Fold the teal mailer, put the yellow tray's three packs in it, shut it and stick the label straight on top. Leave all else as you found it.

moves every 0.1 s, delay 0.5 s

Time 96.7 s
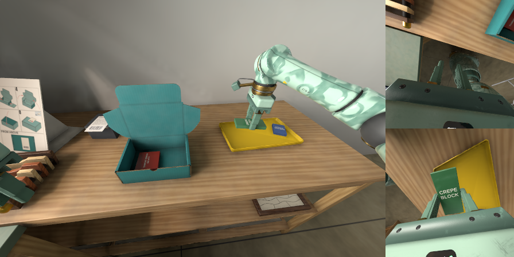C539 R560574351500600500520500598049e609538303 L420565277500600500598500519029e372530226 E490539

R460500481499534500500
R455501483499532500500
R452503486500527500500
R450504489500520500500
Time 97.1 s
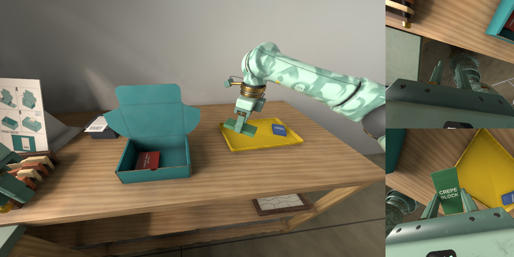C539 R547574343500600500566500575049e606533304 L420565277500600500598500519029e372530226 E490539

R449505493500514501500
R448506496500510501500
R448507497500508501500e453502509
R448507497501507501500e453504506
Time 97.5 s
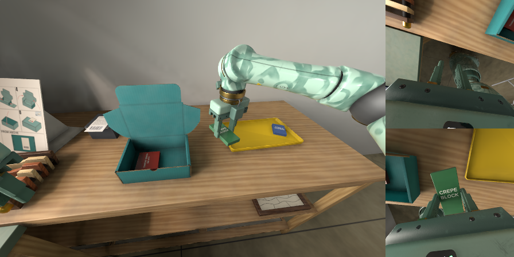C539 R529575336500600500593500537049e594526309 L420566277500600500598500519029e372530226 E490539

R448507497501507501500e451505503
R451506497501507500500
R469503497
R489501499500501501500
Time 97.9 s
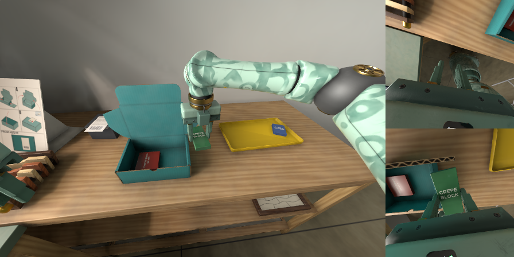C539 R506577333500600499598500520049e575524313 L420565277500600500598500519029e372530226 E490539

R500499501
hold
R500502500
R500518499
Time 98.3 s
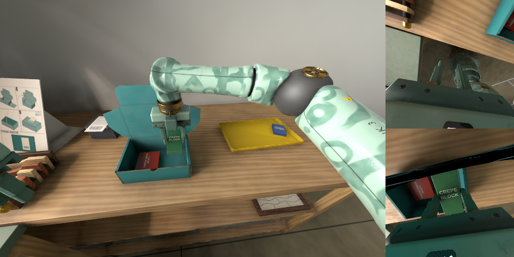C539 R488580332501600500599499512049e557525313 L420565277500600500598500519029e372530226 E490539

R501535499
R501543500
R501541500
R501532499
